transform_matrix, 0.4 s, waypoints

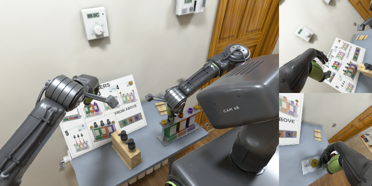R 403 -108 1047, 0 1 -100, 72 -70 -1, 22, tips 8 29 123, 24 65 125, 7 67 125, -10 43 56, -22 42 51. L 443 224 1268, 43 1 -90, -73 58 -35, 31, tips 15 -24 124, 24 -70 125, 6 -70 125, -10 -40 66, -21 -39 60. Base. Camera -63 295 1625, 73 -37 -58, -48 -87 -4
right matrix: 0.696 0.719 -0.002 0.403 0.718 -0.695 0.007 -0.108 0.004 -0.007 -1.000 1.047; gripper: 0.022; thumb: 0.008 0.029 0.123; index: 0.024 0.065 0.125; middle: 0.007 0.067 0.125; ring: -0.010 0.043 0.056; little: -0.022 0.042 0.051
left matrix: -0.523 -0.734 0.433 0.443 -0.811 0.584 0.011 0.224 -0.261 -0.345 -0.902 1.268; gripper: 0.031; thumb: 0.015 -0.024 0.124; index: 0.024 -0.070 0.125; middle: 0.006 -0.070 0.125; ring: -0.010 -0.040 0.066; little: -0.021 -0.039 0.060
base: 0.000 0.000 0.000

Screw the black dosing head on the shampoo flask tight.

right matrix: 0.763 0.647 -0.002 0.401 0.647 -0.762 0.006 -0.110 0.003 -0.005 -1.000 1.044; gripper: 0.006; thumb: 0.029 0.058 0.111; index: 0.021 0.049 0.120; middle: 0.005 0.053 0.120; little: -0.021 0.041 0.051
left matrix: -0.523 -0.734 0.433 0.442 -0.811 0.585 0.011 0.223 -0.261 -0.345 -0.902 1.268; gripper: 0.032; index: 0.023 -0.070 0.125; middle: 0.006 -0.069 0.125; little: -0.021 -0.040 0.059
